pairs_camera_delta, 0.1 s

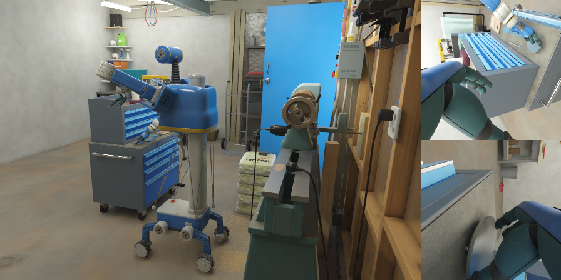R -625 18 2658, -68 63 38, -31 22 -92, 64, tips 15 -6 124, 15 101 125, 6 45 63. L -694 -269 2255, -69 64 35, -32 17 -93, 92, tips 15 7 124, 21 -100 125, 5 -101 125. Base. Camera 1373, 1 -97 -24

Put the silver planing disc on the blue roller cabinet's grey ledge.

R: position x=+0 y=+3 z=+0 grip=-15 thumb thumb_x=+0 thumb_y=+31 thumb_z=+1 index index_x=+1 index_y=-29 index_z=+3 middle middle_x=+0 middle_y=+0 middle_z=+0 | L: position x=+0 y=+0 z=+0 thumb thumb_x=+0 thumb_y=+0 thumb_z=+0 index index_x=+0 index_y=+0 index_z=+0 middle middle_x=+0 middle_y=+0 middle_z=+0 | base forward=+0 left=+0 turn_left=+0.0
